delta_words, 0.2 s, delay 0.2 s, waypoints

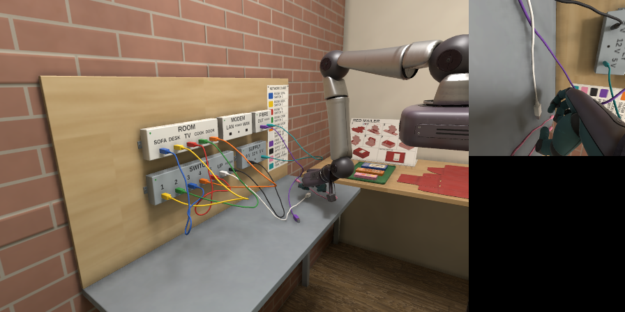R 317 424 1075, 31 67 68, -91 0 41, 16, tips 17 25 106, 17 69 108, 6 43 74, -10 40 66, -21 40 59. Base. Camera 1278, -1 24 97, 100 4 0

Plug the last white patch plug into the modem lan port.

R left 11 away 10 ccw 1 open 1t500500500i500501500m500500500r500501499l500500499 B500500500
